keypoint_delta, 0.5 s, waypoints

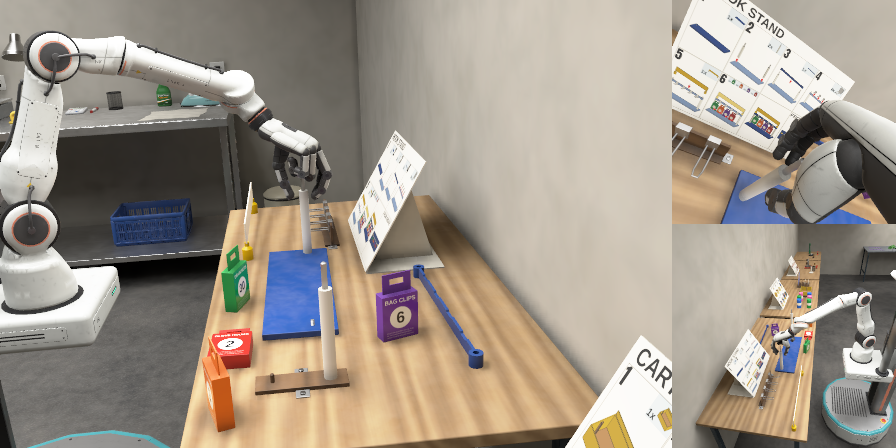R -108 437 1634, 2 100 0, 99 -2 -10, 42, tips 20 35 176, 35 98 178, 9 99 178, -14 58 86, -31 57 78. Base. Camera 616, -2 31 95, 100 5 0

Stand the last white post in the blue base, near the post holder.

R499476500496501500505500499t501497500i499502500m500502500r500500506l501499506 B500500500
